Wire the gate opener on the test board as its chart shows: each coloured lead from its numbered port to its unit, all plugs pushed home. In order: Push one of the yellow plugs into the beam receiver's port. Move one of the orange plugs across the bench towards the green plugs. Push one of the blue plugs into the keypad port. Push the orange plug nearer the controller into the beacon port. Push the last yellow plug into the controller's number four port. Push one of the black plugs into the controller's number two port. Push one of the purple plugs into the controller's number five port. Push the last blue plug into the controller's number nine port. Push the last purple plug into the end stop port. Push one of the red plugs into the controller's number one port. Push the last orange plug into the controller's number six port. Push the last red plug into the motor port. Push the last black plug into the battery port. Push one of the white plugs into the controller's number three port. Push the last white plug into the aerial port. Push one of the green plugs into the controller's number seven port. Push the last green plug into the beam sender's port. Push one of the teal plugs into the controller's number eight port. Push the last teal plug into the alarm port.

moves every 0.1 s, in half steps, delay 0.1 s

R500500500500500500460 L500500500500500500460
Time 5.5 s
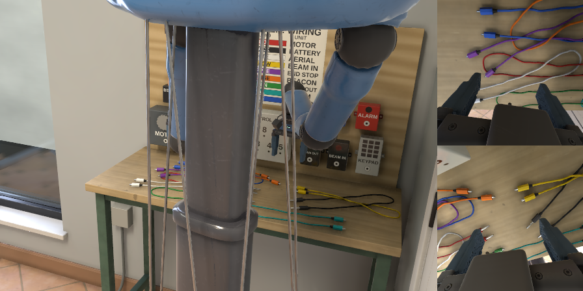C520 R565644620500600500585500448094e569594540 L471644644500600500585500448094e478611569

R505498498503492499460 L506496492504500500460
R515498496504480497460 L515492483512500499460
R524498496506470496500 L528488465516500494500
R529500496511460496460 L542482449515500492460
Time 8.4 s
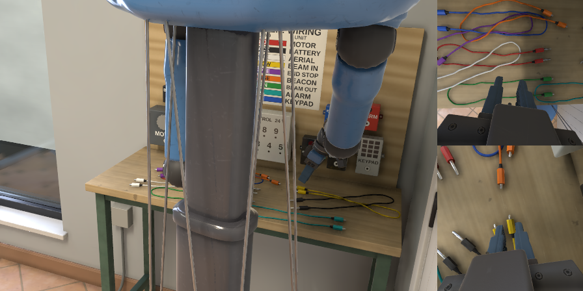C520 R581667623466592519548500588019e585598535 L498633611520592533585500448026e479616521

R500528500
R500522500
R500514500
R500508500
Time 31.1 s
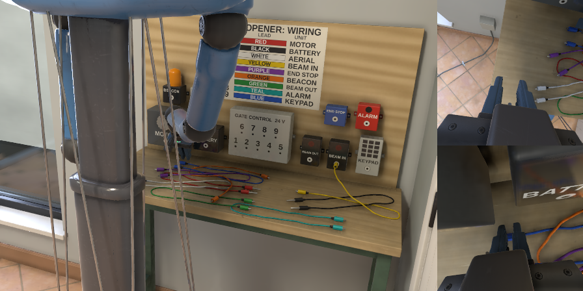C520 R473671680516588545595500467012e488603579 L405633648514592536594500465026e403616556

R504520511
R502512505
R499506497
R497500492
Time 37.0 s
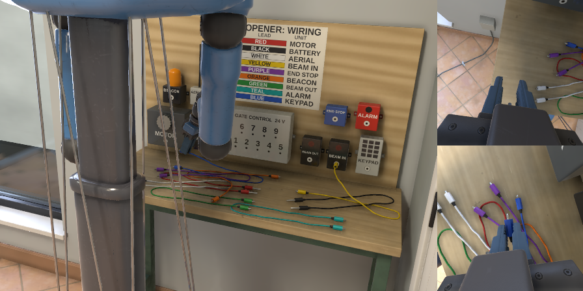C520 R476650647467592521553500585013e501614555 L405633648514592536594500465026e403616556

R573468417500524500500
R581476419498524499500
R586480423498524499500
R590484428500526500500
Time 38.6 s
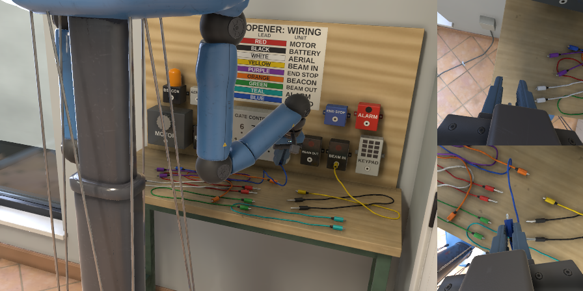C520 R560639594491591539598501521013e504617534 L405633648514592536594500465026e403616556

R619500473499528497500
R620500480500528500500
R621500487500526500500
R622500496499526497500
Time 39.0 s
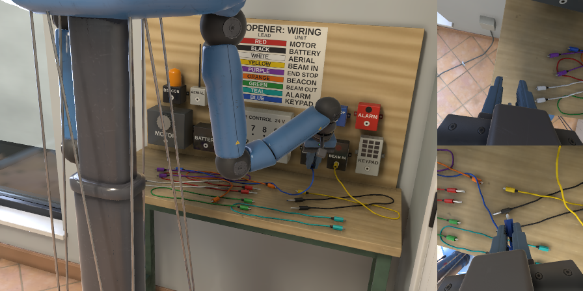C520 R585639589498591541600501501013e519615539 L405633648514592536594500465026e403616556

R621500507499526497500
R618504523501524498500
R612510538501524498500
R602518556499522497500
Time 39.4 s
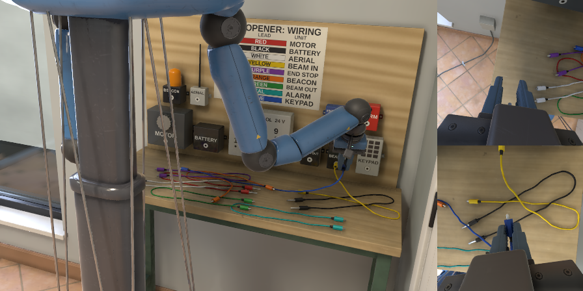C520 R611640592506591540599501483013e537610545 L405633648514592536594500465026e403616556

R590528567499520497500
R575538576501520498500
R560542578501518498500
R544542570499512497500
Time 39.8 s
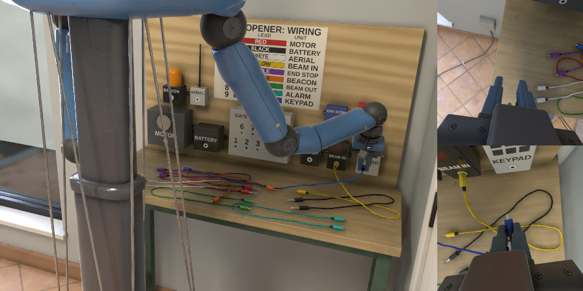C520 R629647607512591539595501469013e550601554 L405633648514592536594500465026e403616556

R532538562501506498500
R522530551501504498500
R515522538
R508512520
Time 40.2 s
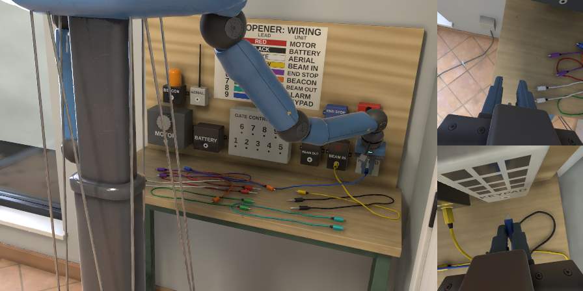C520 R635655619514591538593500464013e557594561 L405633648514592536594500465026e403616556

R504502506
hold
hold
hold
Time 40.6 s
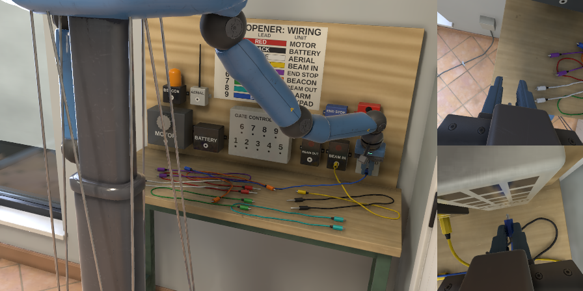C520 R636656621515591538593500464013e557593562 L405633648514592536594500465026e403616556

R502502505
R505502509
R506500512
R504500511
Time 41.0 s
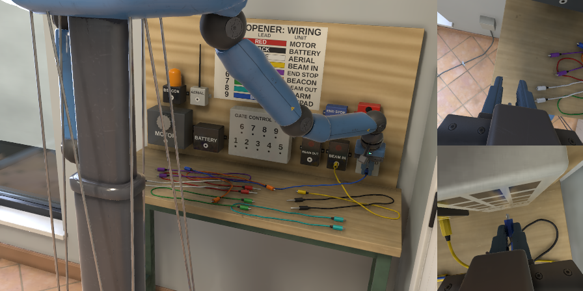C520 R637657622515591538593500464013e558592563 L405633648514592536594500465026e403616556

R504500511
R504498511
R504498511
R506498514
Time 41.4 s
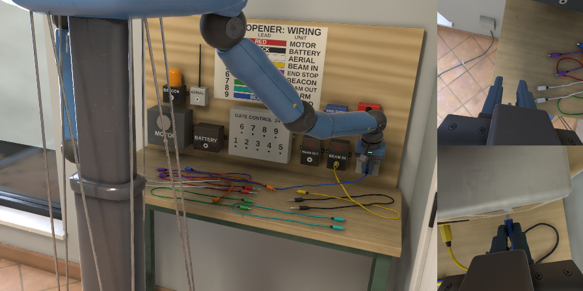C520 R637657624514592538593500464013e560589565 L405633648514592536594500465026e403616556

R507498517
R507500517
R508500520
R510500520
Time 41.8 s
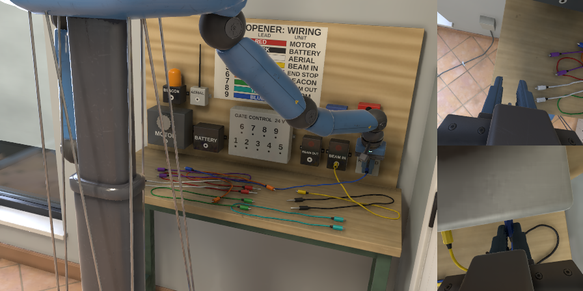C520 R638657625514592537593500464013e562587566 L405633647514592536594500465026e403616556

hold
R506500514
hold
hold
R505500509
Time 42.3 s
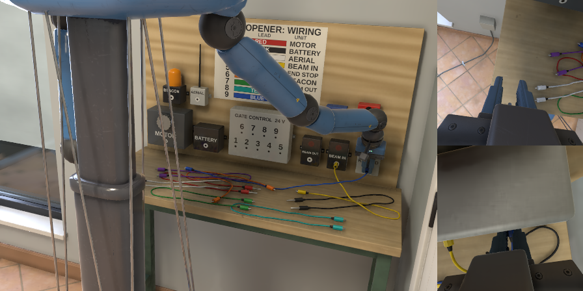C520 R638657626514592537593500464013e562586567 L405633647514592536594500465026e403616556

R501500503
R500500500
R499500497
hold
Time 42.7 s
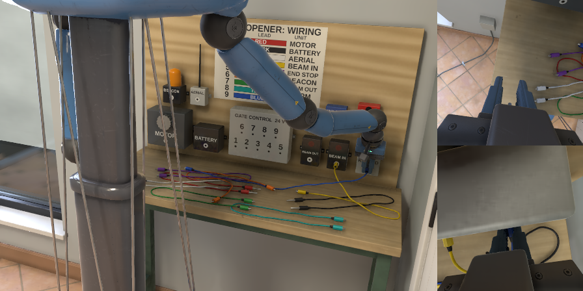C520 R638657626514591538593500464013e561589565 L405633648514592536594500465026e403616556

R498500499
hold
hold
R500500500
R501500503500500500511
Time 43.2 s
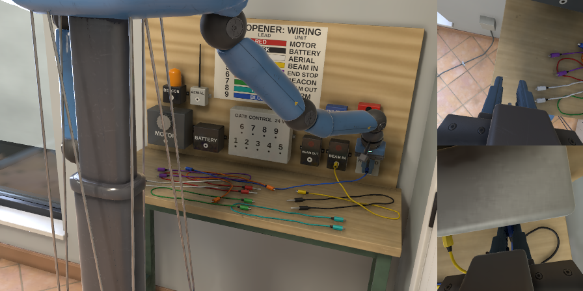C520 R638657626515591538593500464013e561589565 L405633648514592536594500465026e403616556

hold
hold
hold
R499496497
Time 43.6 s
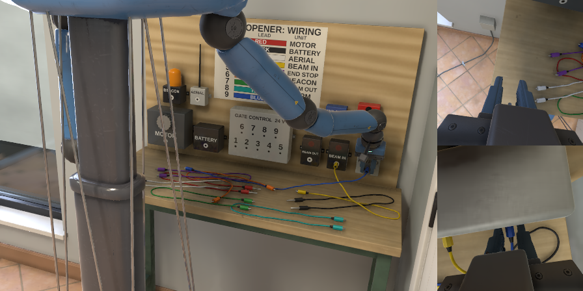C520 R638657626515591538593500464024e561588565 L405633648514592536594500465026e403616556

R493482483
R485466466
R478456449500506500500
R470450437500514500503
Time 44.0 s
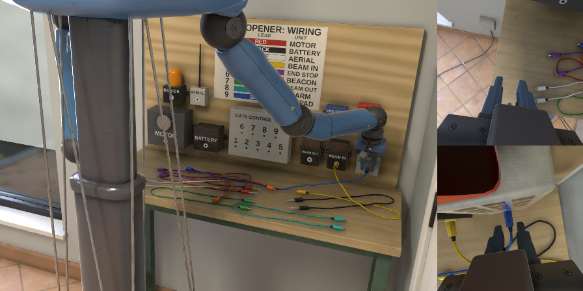C520 R635650619516591538593500462024e555595560 L405633648514592536594500465026e403616556

R457454428499528502500
R442460426499544502500
R424470437500552500500
R407480453500558500500
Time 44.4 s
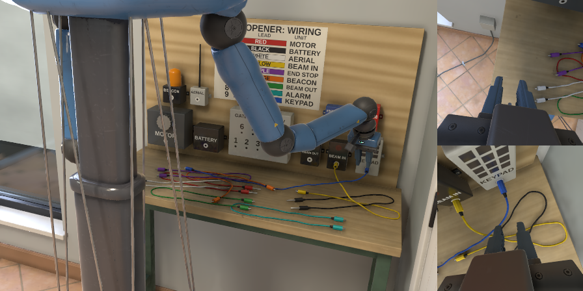C520 R623641604526591532578500437027e538608551 L405633648514592536594500465026e403616556

R399486476499562502500
R398490495499564502500
R399494511499564502500
R401498521499564502500
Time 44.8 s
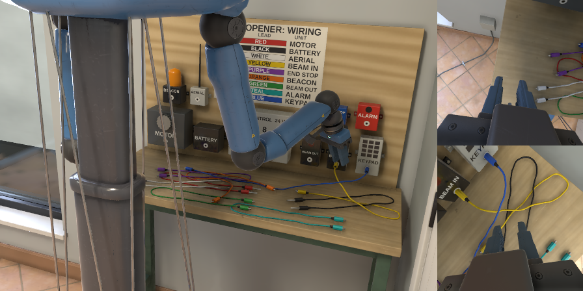C520 R601639602537591516540500408027e520614547 L405633648514592536594500465026e403616556

R404502529499566502500
R404506534499566502500
R404510538499564502500
R403514540500564500500
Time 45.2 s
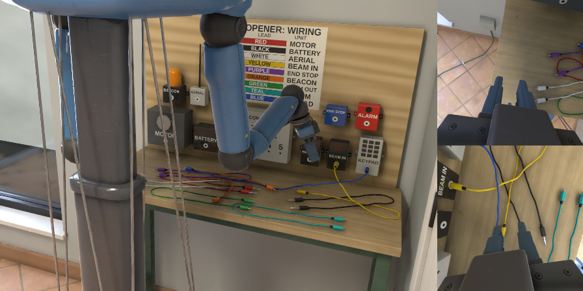C520 R580640609540592497492500400027e514615550 L405633648514592536594500465026e403616556

R404524543502564501500
R406536544501560503500
R418548541499554502500
R430560535501548503500
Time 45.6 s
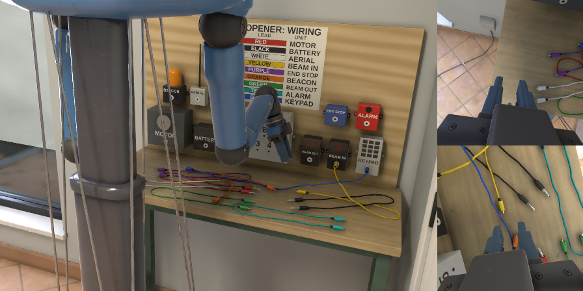C520 R560647618534592480449500414027e512613558 L405633648514592536594500465026e403616556

R449564524501540503500
R468562516502530501500
R483556507502518501500
R491544505
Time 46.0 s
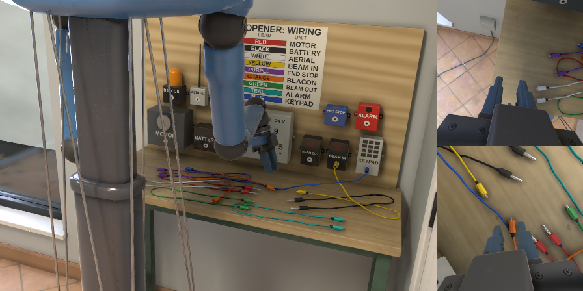C520 R552661622528592472430500429027e512612562 L405633648514592536594500465026e403616556

R496524503502502501500
hold
hold
hold
R500504500500500500492
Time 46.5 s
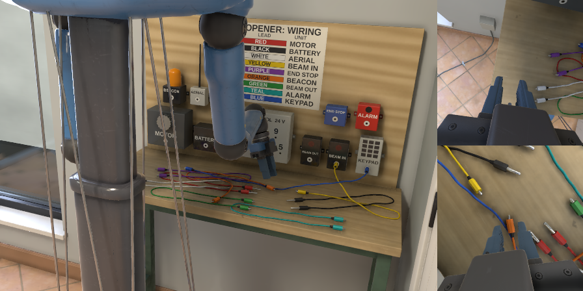C520 R551664622528592473429500429027e511612562 L405633648514592536594500465026e403616556

R500510500
R501512503
R501514503
R502520501
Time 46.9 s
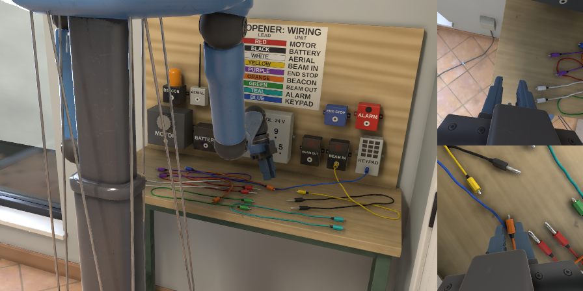C520 R551666623528592472429500430019e512612563 L405633648514592536594500465026e403616556

R500528500499498502500
R500526500
R500522500500500500500
R498516499
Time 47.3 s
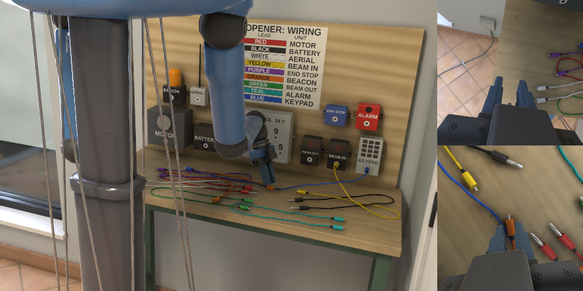C520 R551672623527592472430499429019e512612563 L405633648514592536594500465026e403616556

R498508499
hold
hold
R500500500500500500481
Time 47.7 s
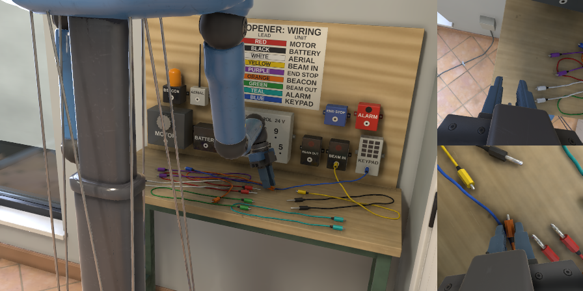C520 R551674623527592472429500429019e512612563 L405633648514592536594500465026e403616556

hold
hold
hold
hold
hold
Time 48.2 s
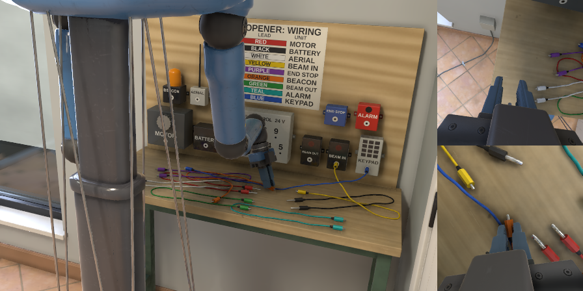C520 R551674623527592472429500429013e512612563 L405633648514592536594500465026e403616556

R500474500500498500500
R497448501500494500500
R495426502500486500500
R489410504501476498500
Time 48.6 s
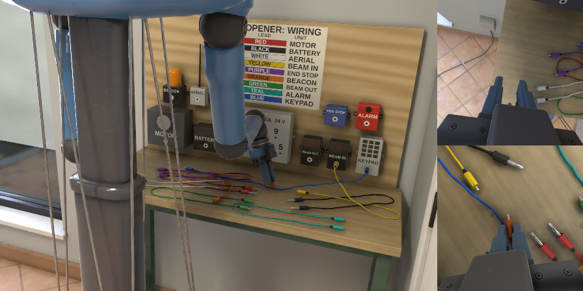C520 R551666623528592474432500427013e511612562 L405633648514592536594500465026e403616556

R476400508505464494500
R464398511511456492500
R449402518514450489500
R436408523513446486500
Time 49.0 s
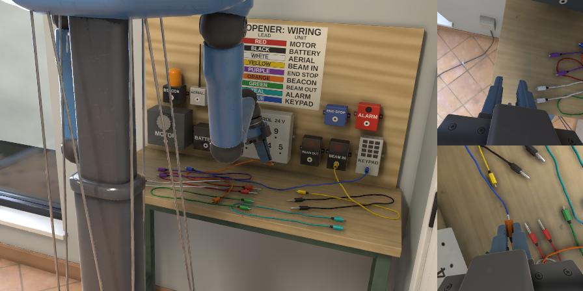C520 R545644625538592489456508411013e507614556 L405633648514592536594500465026e403616556

R422420525511444485500
R413430529508444488500
R404442534505444489500
R400448538504444491500
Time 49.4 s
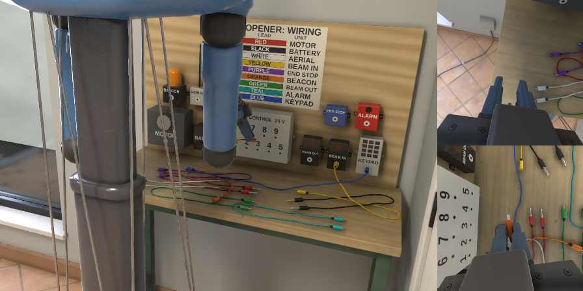C520 R527627631546587514498518402013e501615553 L405633648514592536594500465026e403616556

R397454539502446492500
R396456541499448493500
R395460543496448494500
R394464545495448493500
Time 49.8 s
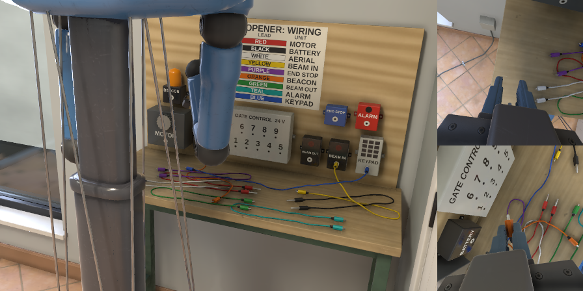C520 R504617640542584533538517409013e495613558 L405633648514592536594500465026e403616556

R393466548494450495500
R393468551493454497500
R396472554491456496500
R399476558488458497500
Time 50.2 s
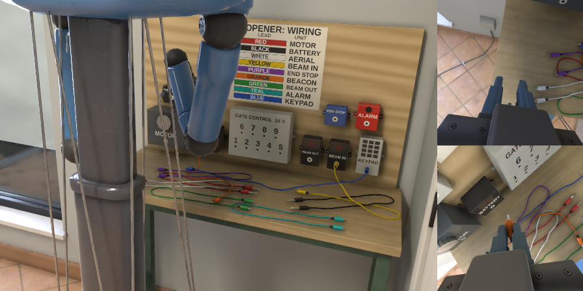C520 R481610651532585542569509428013e486608569 L405633648514592536594500465026e403616556

R403482564484460497500
R410486572484464497500
R420494579492466498500
R432500583498468499500
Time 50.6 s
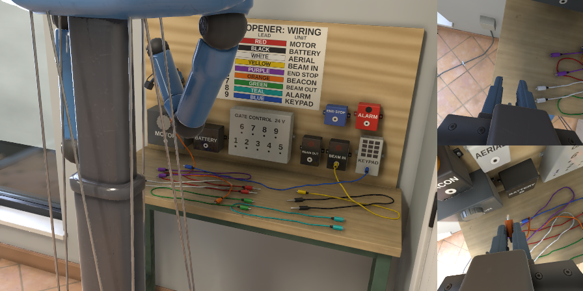C520 R461607665523588541587500450013e477597584 L405633648514592536594500465026e403616556

R454508578502476501500
R474514572501486503500
R492518558
R503518544
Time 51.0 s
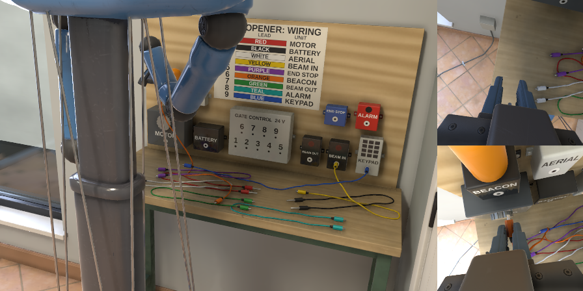C520 R451609682517589543593499464013e474589592 L405633648514592536594500465026e403616556

R507512523
R504504506
hold
hold
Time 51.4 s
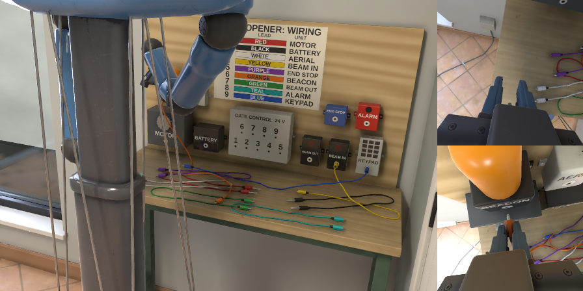C520 R452611686517589543593500464013e474588593 L405633648514592536594500465026e403616556

hold
R505500509
R508502515503498499500
R508500515
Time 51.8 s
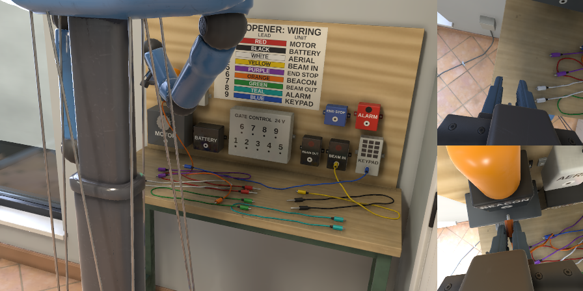C520 R453611687517588544593500464013e475588594 L405633648514592536594500465026e403616556

R506500510
R504498511
R504500511
R505500513
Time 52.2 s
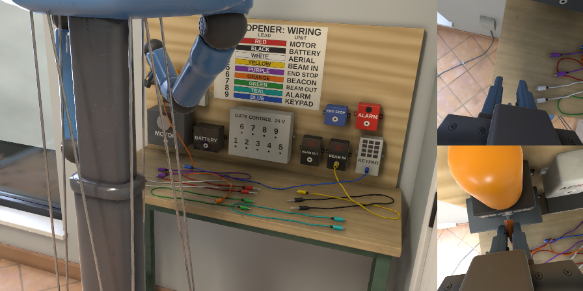C520 R454611690517588544594500465013e475587595 L405633648514592536594500465026e403616556

R507500517
R508500520
R509500522
R509500522
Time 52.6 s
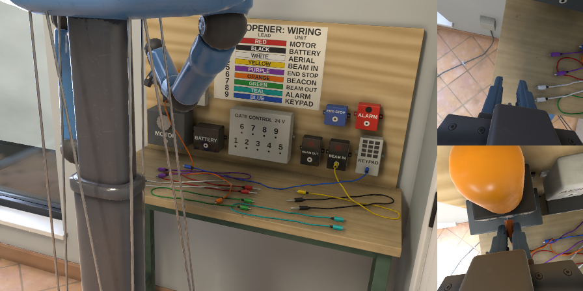C520 R454611691516589543594500465012e475585597 L405633647514592536594500465026e403616556

R509500522
hold
hold
hold
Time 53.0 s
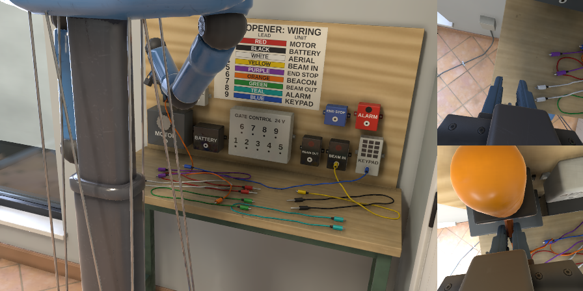C520 R454611691516589543594500465012e475584598 L405633647514592536594500465026e403616556

R511500523
R511500528
hold
hold
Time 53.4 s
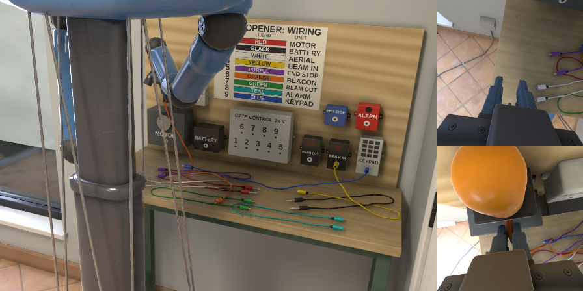C520 R454611691516589542594500465013e475584598 L405633647514592537594500465026e403616556

hold
R506502514
R502502505
R500500500
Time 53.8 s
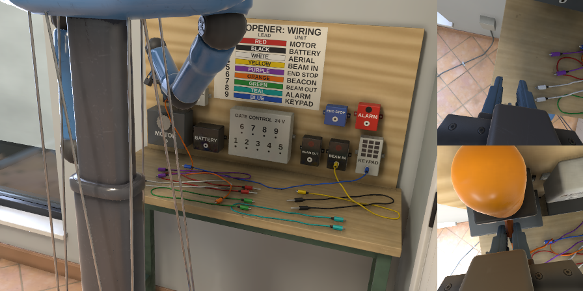C520 R454611691516588544594500465013e475585597 L405633648514592536594500465026e403616556

R499500497
hold
R501500498
hold
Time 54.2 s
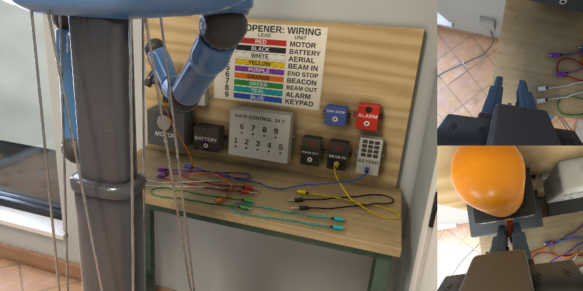C520 R454611691516588545594500465013e475586596 L405633648514592536594500465026e403616556

hold
R500500500
R502500501500500500511
hold
R501500503
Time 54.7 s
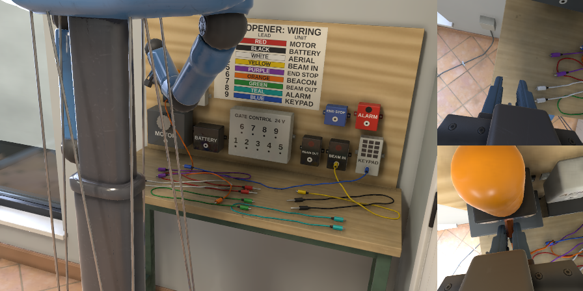C520 R454611691516588545594500465015e475586596 L405633648514592536594500465026e403616556

hold
R499496497
R493482481
R489468464
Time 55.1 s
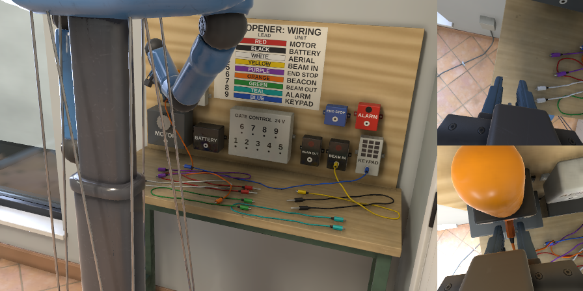C520 R454610690517588545594500465024e475586595 L405633648514592536594500465026e403616556

R485456444500498500500
R487454430498494499503
R505466416497486501500
R525480406497480501500
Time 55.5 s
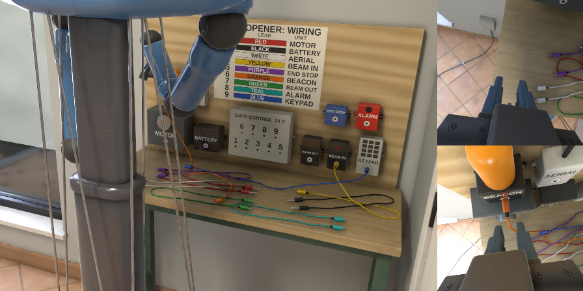C520 R452601675514588545596501470024e475593589 L405633648514592536594500465026e403616556

R550498409498476499500
R570512418500474500500
R582520431500472500500
R588526440500470500500
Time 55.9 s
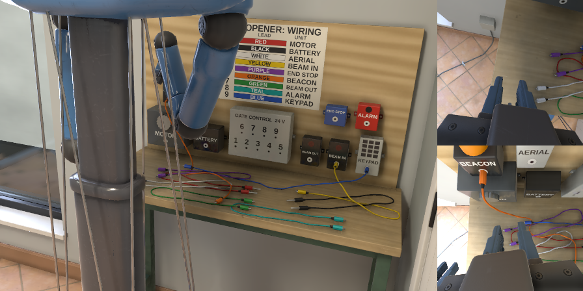C520 R466602657504588548599501490027e485605575 L405633648514592536594500465026e403616556

R592530447498470499500
R595530450496470498500
R597530455496468498500
R596532457496466498500
